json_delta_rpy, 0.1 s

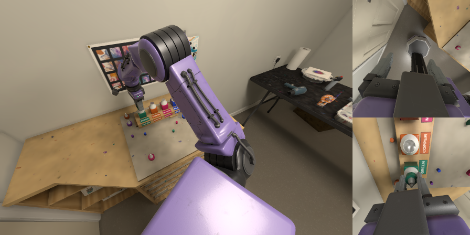R 574 -324 1011, 0 0 -100, -97 25 0, 31. L 360 200 1229, 0 0 -100, 0 -100 0, 94. Base. Head -52 48. Camera 99 -62 1480, 41 -52 -75, -79 -62 0

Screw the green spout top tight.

{"right": {"rotation": {"roll": 0.0, "pitch": 0.0, "yaw": -0.2}, "grip": 0.46}}
